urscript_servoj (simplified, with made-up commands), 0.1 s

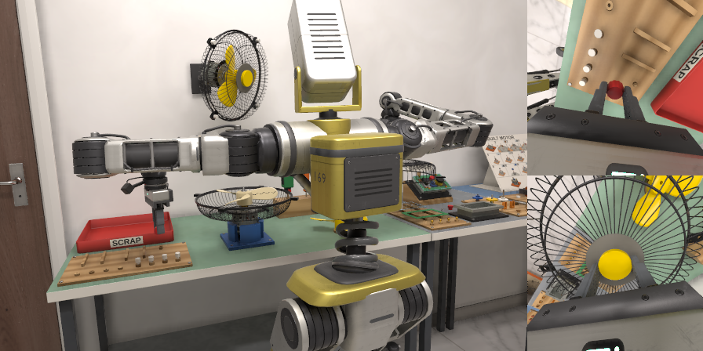R joints 145 89 -123 111 -81 110 -117, 327 -435 237, 0 0 -100, 65 76 0, 54. L joints 94 77 -101 110 88 -84 -50, 384 369 92, -1 0 -100, 99 12 -1, 29. Torso joints 379. Base. Camera -714 473 407, 92 -37 -16, -38 -92 -4
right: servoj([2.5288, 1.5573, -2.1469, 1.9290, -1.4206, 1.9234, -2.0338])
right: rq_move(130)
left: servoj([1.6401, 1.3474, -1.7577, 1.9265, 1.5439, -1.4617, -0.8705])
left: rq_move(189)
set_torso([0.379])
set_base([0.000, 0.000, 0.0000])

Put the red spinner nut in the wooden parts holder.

right: servoj([2.5294, 1.5559, -2.1460, 1.9282, -1.4194, 1.9245, -2.0333])
right: rq_move(153)
left: servoj([1.5518, 1.3426, -1.7919, 1.8921, 1.4884, -1.3525, -0.9987])
left: rq_move(255)
set_base([0.000, 0.000, 0.0001])
